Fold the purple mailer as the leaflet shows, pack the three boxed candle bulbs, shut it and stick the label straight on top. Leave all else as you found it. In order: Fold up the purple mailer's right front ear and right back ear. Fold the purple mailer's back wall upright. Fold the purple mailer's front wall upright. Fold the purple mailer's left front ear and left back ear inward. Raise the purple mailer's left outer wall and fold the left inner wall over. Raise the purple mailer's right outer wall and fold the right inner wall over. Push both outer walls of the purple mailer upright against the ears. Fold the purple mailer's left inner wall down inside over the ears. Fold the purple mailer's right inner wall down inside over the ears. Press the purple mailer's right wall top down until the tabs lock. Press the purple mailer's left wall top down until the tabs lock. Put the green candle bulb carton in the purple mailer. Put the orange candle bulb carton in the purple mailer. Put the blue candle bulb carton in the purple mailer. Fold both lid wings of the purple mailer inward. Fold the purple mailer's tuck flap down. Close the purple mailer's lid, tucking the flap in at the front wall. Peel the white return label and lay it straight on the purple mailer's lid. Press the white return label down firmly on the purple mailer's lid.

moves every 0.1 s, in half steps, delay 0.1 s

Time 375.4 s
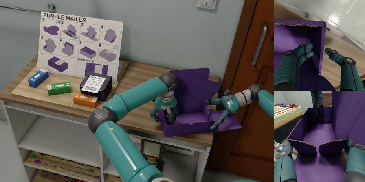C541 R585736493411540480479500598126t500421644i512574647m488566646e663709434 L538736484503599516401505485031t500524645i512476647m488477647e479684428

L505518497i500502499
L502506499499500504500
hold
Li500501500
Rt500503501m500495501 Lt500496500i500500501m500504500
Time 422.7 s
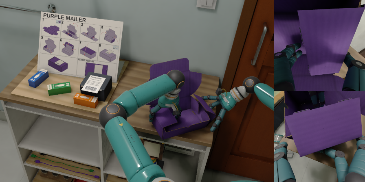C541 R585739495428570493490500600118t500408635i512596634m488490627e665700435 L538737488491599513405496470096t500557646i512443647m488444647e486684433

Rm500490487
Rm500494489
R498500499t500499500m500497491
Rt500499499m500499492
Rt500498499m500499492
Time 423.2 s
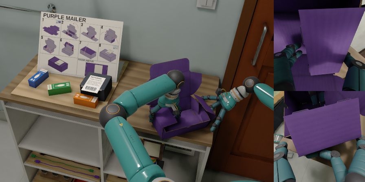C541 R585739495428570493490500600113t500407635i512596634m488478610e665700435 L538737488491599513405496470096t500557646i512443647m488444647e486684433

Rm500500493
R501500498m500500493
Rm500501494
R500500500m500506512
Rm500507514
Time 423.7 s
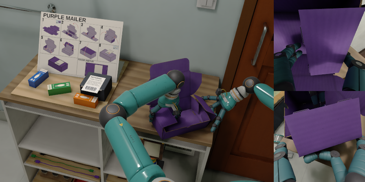C541 R585739495428570493490500600114t500405634i512596634m488478599e665700435 L538737488491599513405496470096t500557646i512443647m488444647e486684433

hold
Rm500505510
Rm500503508
Rm500502507
Rm500502507
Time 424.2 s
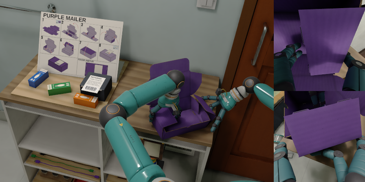C541 R585739495428570493490500600118t500405634i512596634m488485618e665700435 L538737488491599513405496470096t500557646i512443647m488444647e486684433

Rm500503507
Rt500501500m500503507
Rm500503507
Rm500503506
Rm500503505
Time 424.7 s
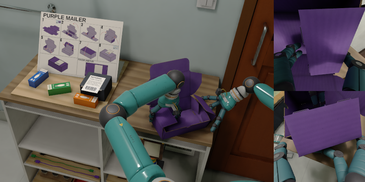C541 R585739495428570493490500600119t500406634i512596634m488489629e665700435 L538737488491599513405496470096t500557646i512443647m488444647e486684433

hold
R498500506500494500500m500501502
R496500515500480500500
R492502521500472500500
R488502520500474500500
R486502513500478500500
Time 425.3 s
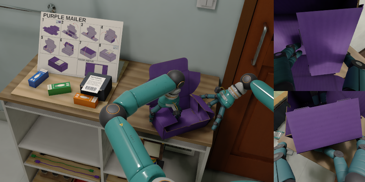C541 R584739498430569484478500598120t500406634i512596634m488492633e655700438 L538737488491599513405496470096t500557646i512443647m488444647e486684433

R482500503500486500500
R482500497i500499501
R483500493
R485500494i500498502
R488500497i500499501m500501501
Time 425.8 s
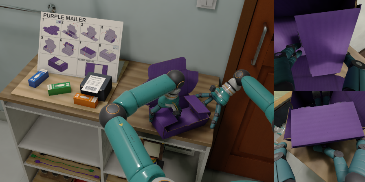C541 R580739498432569477468500595120t500406634i512596634m488491632e641698440 L538737488491599513405496470097t500557646i512443647m488444647e486683433

Ri500501500m500502502
Ri500501499m500503502
Rm500504503
Rm500505504 L500498500501500498500
R501502498500504500500m500505504 L499494502503502490500t500498500
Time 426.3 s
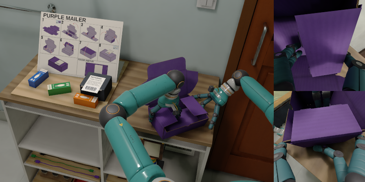C541 R579739498432569477468500595120t500406634i512595635m488491632e641698440 L538737488491599513405496470097t500558645i512443647m488444647e486684432

R504502495500506500500 L501492504507504481500
R508500494500508500500m500503502 L503492505508506477500
R507500491500510500500m500501500e552502493 L502490507508510477500
R507500489500514500500m500498498 L502490509506512479500t500497500
R509500488500514500500m500496497 L501490511506512477500
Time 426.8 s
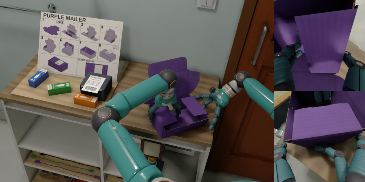C541 R580739496431570481474500596121t500406634i512596634m488494635e650699439 L539735489507598518404512475098t500559645i512443647m488444647e479685429

R509500488500514500500m500495496 L501490511506512477500t500496501
R509500488500516500500m500495497 L501490511504514476500
R509500488500516500500m500497499 L501492511504514476500
R509500490499514502500m500501503 L501492511504512478500t500498500
R507500489499512502500m500506506 L499492510504510478500
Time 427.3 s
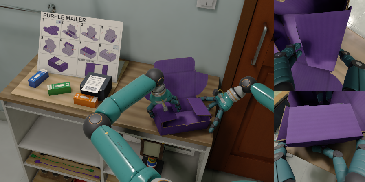C541 R582739494429570491488500599118t500406634i512596634m488488629e664700436 L540732492530593520406533487095t500556646i512443647m488444647e473688425

R505500491500510500500m500510508 L499494510503510476500t500499500
R502500492500508500500m500513508 L498492508503508476500
R504500495500506500500m500513507 L496492505502506478500
R511500497500504500500t500500501m500510504
R518500501m500504500
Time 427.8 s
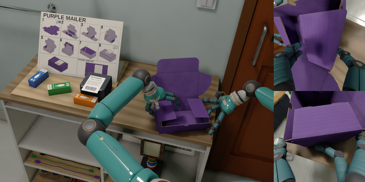C541 R584739491428569497496500600122t500406634i512596634m488496636e671700433 L540729494550584519415552496097t500558645i512443647m488444647e469692422

R526502505m500495495
R526500505t500500499m500490492 L500500500
R524500503t500500499 L494498498t500499500
R520500501t500501500i500499501 L490496497
R512500501 L493498488t500501500
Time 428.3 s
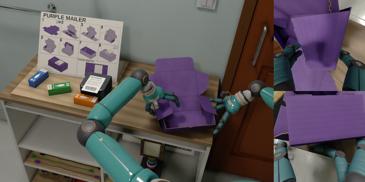C541 R590739492428569498497500600121t500406635i512596634m488493632e674700432 L539729494551584519415553496095t500556646i512443647m488444647e468692421

L498500479e482490483
L501500475
R500500500 L506500479
Ri500501500 L509500488
L509500496
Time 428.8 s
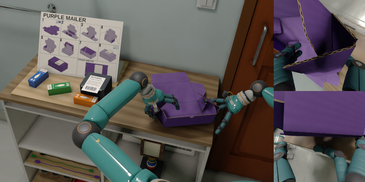C541 R591739492428569498497500600119t500407635i512595635m488491630e675700431 L539729489551584519415553496096t500557646i512443647m488444647e465691418

Rt500499500
Ri500502498 L502500501
Ri500507493
hold
hold
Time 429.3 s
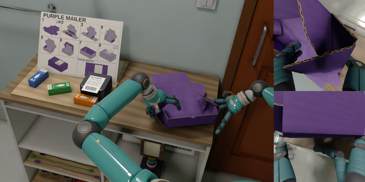C541 R591739492428569498497500600121t500406635i512597634m488491630e675700431 L540729489551584519415553496096t500557646i512443647m488444647e465691418

Ri500507494
Ri500503498
Ri500501499
Ri500497503
Ri500494504
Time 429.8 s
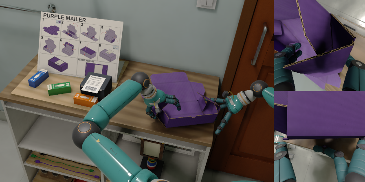C541 R591739492428569498497500600123t500406635i512601631m488491630e675700431 L540729489551584519415553496096t500557646i512443647m488444647e465691418

R508500502 L501504498497496512500
R514500502i500495503e507492498 L503508497495492526500
R520500503i500497502 L505508495495490534500
R518500503i500500501 L506508493495490534500
R512500503i500501500 L504510493494490536500
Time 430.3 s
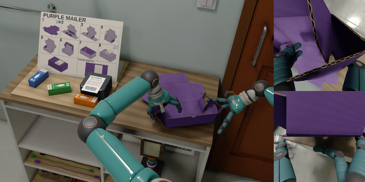C541 R594739493428569498497500600119t500406635i512594635m488491630e676699431 L540731488534592519407536490096t500557646i512443647m488444647e469688422

L505512491494492536500
L507512491494494536500
L507512491494496536500
L506512493495496532500
L504514493495496526500
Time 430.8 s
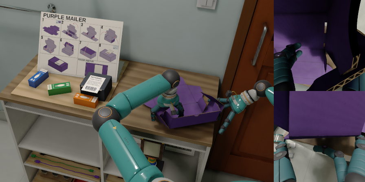C541 R595739493428569498497500600120t500406635i512595635m488491630e676700431 L541734486502599515402505483096t500557646i512443647m488444647e480684430

L502516494496496522500
L502516494497498520500e531494515
L503518497496498515500e526496511
L504516499497498510500
L502518499498498508500
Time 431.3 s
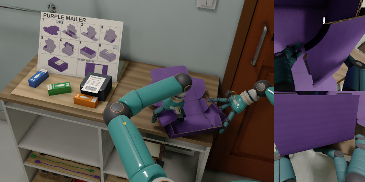C541 R595739493428569498497500600120t500406635i512595635m488491630e676699431 L541738484484598511403487480096t500557646i512444647m488444647e489683434

R500500500t500500499 L502516499500500508500
Rt500499499 L501512498498500506500
Rt500498498
Rt500501500
Rt500504503
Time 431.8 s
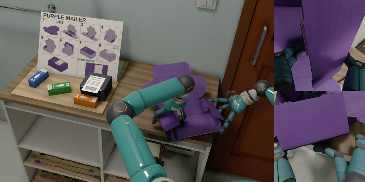C541 R595739493428569498497500600121t500405634i512595635m488491630e676699430 L542739484481598511404484479096t500557646i512444646m488444647e492684435

Rt500509506
Rt500514509
R502508509498490499500t500515509 L498514499
R502514517494478498500t500515509 L498516499
R497518518492474500500t500509505
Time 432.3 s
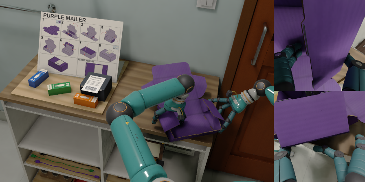C541 R596740494428570493492501600109t500417642i512595635m488491630e675700431 L542739484481598511404484479096t500557646i512445646m488444647e491684435

R492518514494474500500t500500501
R487516511496478499500t500490494
R482514505499484498500t500480487 Li500498501
R484510500499490498500t500481486
R486504498498492499500t500489491 L499516498
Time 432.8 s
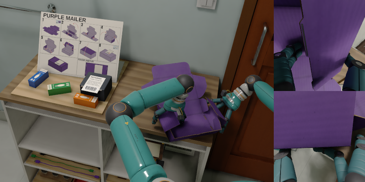C541 R593744495432569476472505596117t500409637i512595635m488491630e656701438 L542739484482598511403485479096t500557646i512445646m488444647e491684435

R488502499500492500500t500498498
R488500499500492500500t500503502
R493498496506496502500t500505504 Li500497501
R495494488512502503500t500505504
R498492485512508503500t500503502
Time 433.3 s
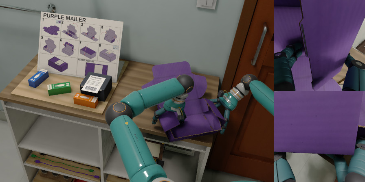C541 R590744494433570475467503594121t500405634i512596635m488491630e651701439 L542739484482598511403485479096t500557646i512445646m488444647e491684435

R496492484510510503500i500500499
R494494486508512502500i500501498 Li500496501
R494492486505514504500i500502497
R496490491499510502500t500499500i500501499 Li500496501
R499486496496502499500i500499501 Li500495501
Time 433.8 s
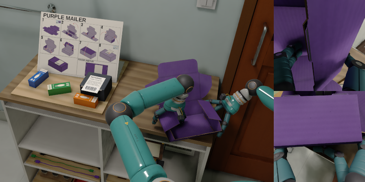C541 R589742490429569487478495597119t500407635i512597633m488491630e668702434 L542739484482598511403485479095t500557646i512445647m488444647e491684435

R498486499494498498500i500497504
R498488501494500500500t500502502i500493507
R496492501496500501500t500504502 Li500494500
Rt500504502i500489507
Rt500501500i500492505
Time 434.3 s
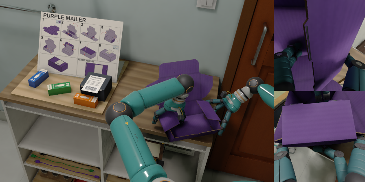C541 R590739490430569485478500598117t500408637i512595636m488491630e668701434 L542739484482598511403485479095t500557646i512446647m488444647e491684435

Ri500498500 Li500493500
hold
R496500499
Rt500499499i500504497 Li500493500
Rt500502502i500503499
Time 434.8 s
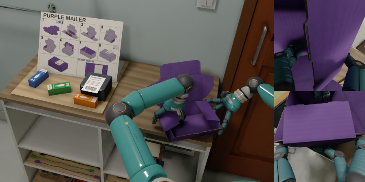C541 R590739490430569484478500598116t500408636i512593636m488491630e668701434 L542739484482598511403485479096t500557646i512445647m488444647e491684435

R496500501t500513508i500489507 Li500492499
Ri500484510e497490503
Rt500516509
Rt500515508i501492505m501501501
Rt500514507i501499501m501501501
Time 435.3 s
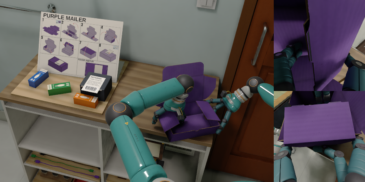C541 R590738490430569484478500598103t500418643i512586641m488491630e668700434 L542739484482598511403485479096t500557646i512445646m488444647e491684435

Rt500515507i500496503m500500501
Rt500515507i500495503m500499500 Li500492500
hold
hold
hold
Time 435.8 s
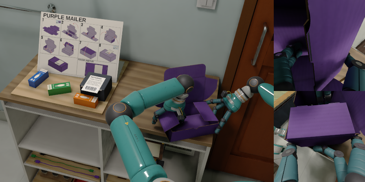C541 R590738490430569484477500597095t500426647i512586641m488491630e668699434 L542739484482598511403485479096t500557646i512445647m488444647e491684435

Li500491499
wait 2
R492504506500504500500 L497514503498504506500
R490504508500506500500 L495512509
R487506509500508500500 L494512515498504506500
R487504511500510500500 L492512521499504504500
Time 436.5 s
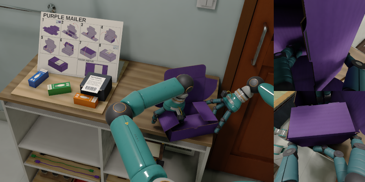C541 R590738490429569484478500598093t500427648i512585642m488490630e668700434 L541739485482598511403484480096t500557646i512444646m488444647e491684435

R487504511501512498500 L493512525499504504500
R486504513501514498500 L493512525499504504500
R486504513502514501500 L491512525499504504500i500491500
R489504511502514501500t500506502 L491512525499504504500
R489504511500514500500t500503501 L491512525501504504500i500493500
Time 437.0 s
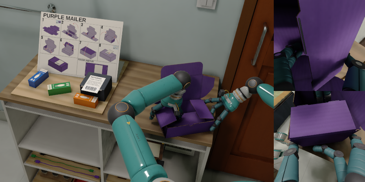C541 R587738492429569491487500599090t500430649i512585642m488490630e668699434 L539739491482598511403484484097t500557646i512442646m488444647e493684436

R489504511500512500500t500501500 L494514523501504504500
R489504509500510500500i500497502 L495514519t500499500i500496500
R492504508500508500500i500496503 L496514515499502504500t500494501i500504501m500504501
Rt500501500i500494503 L497514510t500488501i500509502m500508501
L498514506501500504500t500484500i500513501m500512500
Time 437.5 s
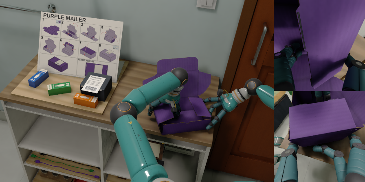C541 R586738494428569497496500600089t500430649i512583643m488490630e669699434 L538739496482598512402484487097t500556646i512440647m488445647e495685436

Lt500488500i500511501m500509500
Lt500495500i500509501m500505500
Ri500498501 Lt500500499i500507501m500501500
Lt500501499
R499504502 L496512499t500501499i500503500
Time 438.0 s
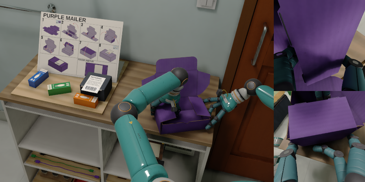C541 R585738494428569498497500600088t500430648i512580644m488490630e669699434 L538739497482598513402484487074t500543646i512449647m488455647e495685437

hold
Lt500499500i500504500m500502499
hold
hold
hold
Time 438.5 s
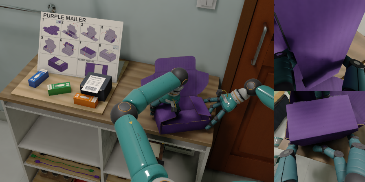C541 R585739495428569498497500600088t500430648i512581644m488490630e669700434 L538739497482598513402483487073t500545645i512452646m488457647e495685437

hold
Rt500497499i500503498 Li500501501
Rt500485493i500507496
Rt500480490i500511494 Lm500499500
Rt500480488i500511493
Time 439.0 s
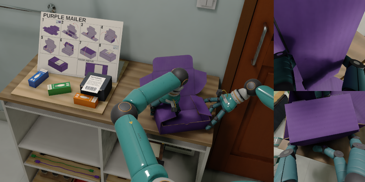C541 R585739495428569498497500600094t500426647i512583643m488490630e669700434 L538739497482597513402483487072t500544645i512453646m488457646e495685437

Rt500492495
Rt500501501i500498501
Rt500507505i500503498
Rt500507504i500508494
Ri500508494
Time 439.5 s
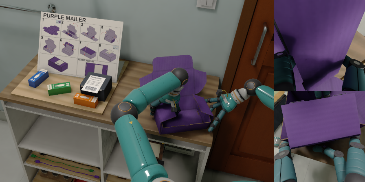C541 R585739495428569498497500600110t500412639i512589640m488490630e669700434 L538739497482597513402483487073t500545645i512453646m488457646e495685437

Rt500502501
hold
hold
hold
R499508510496496499500
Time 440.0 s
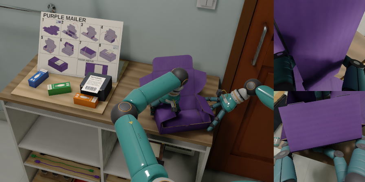C541 R585739495428569498497500600110t500416642i512597634m488490630e669700434 L538739497482597513402483487073t500544645i512453646m488457646e495685437

R498516516492490498500
R493518517490488499500t500501501
R491516512490486499500t500503502
R488510505494484498500t500507504
R487504503500482500500t500508504
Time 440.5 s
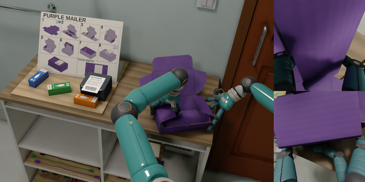C541 R584742497429569487489507599110t500416642i512597634m488490630e658701437 L538739497482597513402483487072t500545645i512453646m488457646e495685437

R491494502504490501500t500505503
R496488501508498500500t500501500
R500482500510502501500t500497498
R498482499510502503500t500494496i500501499
R498488499t500493496
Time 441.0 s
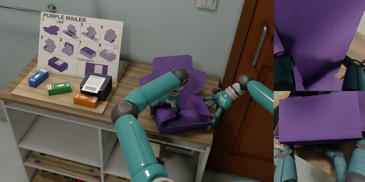C541 R583740497430570484481503598107t500419644i512597634m488490630e655700438 L538739497482597513402483487072t500545645i512454646m488457646e495685437

Rt500497499
hold
Rt500502501
Rt500502501i500500499m500507507
Rt500502501i500492505m500510508
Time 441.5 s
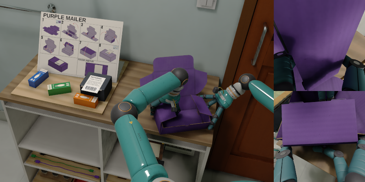C541 R583739497429569486481500598113t500415641i512599633m488490630e657700438 L538739497482597513402483487072t500544645i512453646m488457646e495685437

Rm500514509
Rm500515509
Ri500495504m500514508
Rm500510506
Rm500505505
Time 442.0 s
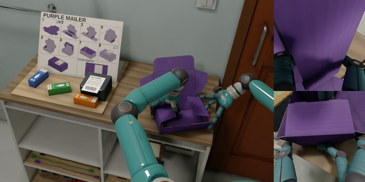C541 R583739497429569486481500598114t500416642i512594635m488502639e657700438 L538739497481597513402483487072t500545645i512454646m488457646e495685437

R496502499
R496502499500500500500
hold
hold
hold
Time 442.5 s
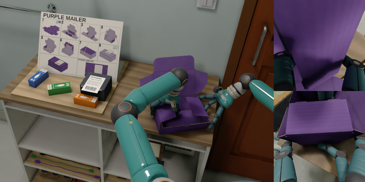C541 R583738497429569487482500598114t500416642i512593637m488503642e657700438 L538739497481597513402483487072t500545645i512454646m488457646e495685437

Rt500505502i500489507m500493496
Ri500487507m500489493
Ri500488507m500486491
Rt500504502m500489492
Rt500502501m500496497
Rt500504503m500504504
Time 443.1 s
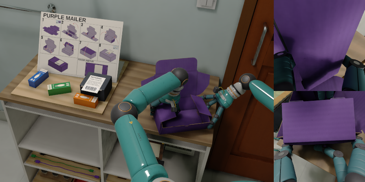C541 R583738497429569487482500598102t500419643i512585641m488491634e657700438 L538739497481597513402483487072t500545645i512454646m488457646e495685437

Rt500507504m500508506
hold
hold
Rt500498499m500507504
Rt500494496m500510505
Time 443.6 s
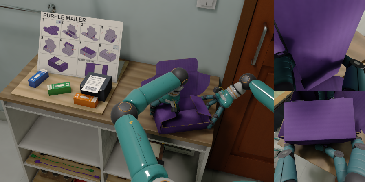C541 R583738497429569487481500598102t500421645i512585642m488495637e657700438 L538739497481597513402483487072t500545645i512455646m488457646e495685437

Rt500490493m500512506
Rt500490493m500512506
Rt500501500
Rt500506504m500504503
hold
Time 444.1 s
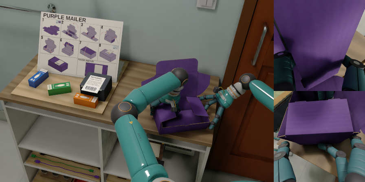C541 R583738497429569487482500598115t500411638i512584642m488504642e657700438 L538739497481597513402483487072t500545645i512455646m488457646e495685437

hold
R496506499498502506500
R496508501498506516500
R496508501498508516500
Rt500502501i500495502m500492495
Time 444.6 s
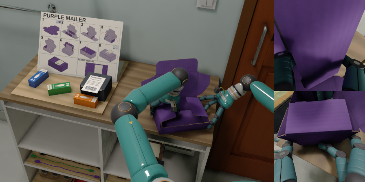C541 R583739497426566488484500599107t500418643i512582643m488503642e659702437 L538739496481597513402483487072t500545645i512455646m488457646e495685437

R496504501t500502501i500494503m500489493
Rt500501501i500493504m500487491
Rt500503501i500493503m500490492
Rt500505503m500496498
Rt500507504i500493503m500505504
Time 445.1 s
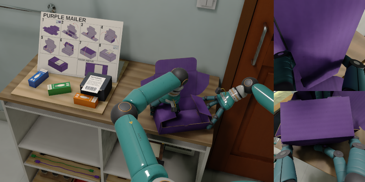C541 R583739497423563489486500599102t500417642i512580644m488491634e660703436 L538739496481597512402483487072t500545645i512455646m488457646e495685437

Rt500510505i500489504m500508506
Rt500512506i500486505m500508506
Rt500513506i500485505
Rt500510504i500488504m500507504
Ri501491503m500504502
